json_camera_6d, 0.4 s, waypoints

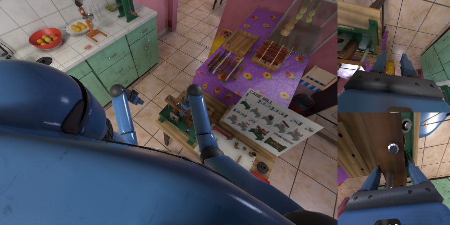R 112 -18 832, -8 40 91, -63 69 -36, 76. L -200 -82 846, 27 12 95, -77 -56 29, 41. Base. Camera 1731, 0 -45 -89
{"right": {"position": [0.112, -0.018, 0.832], "rotation": [0.771, 0.607, -0.193, -0.632, 0.688, -0.356], "gripper": 0.076}, "left": {"position": [-0.200, -0.082, 0.846], "rotation": [-0.570, 0.819, 0.064, -0.775, -0.562, 0.290], "gripper": 0.041}, "base": [0.000, 0.000, 0.000]}

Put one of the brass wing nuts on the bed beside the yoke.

{"right": {"position": [0.112, -0.023, 0.823], "rotation": [0.771, 0.609, -0.188, -0.632, 0.691, -0.351], "gripper": 0.076}, "left": {"position": [-0.200, -0.082, 0.846], "rotation": [-0.571, 0.817, 0.078, -0.773, -0.567, 0.285], "gripper": 0.041}, "base": [0.000, 0.000, 0.001]}
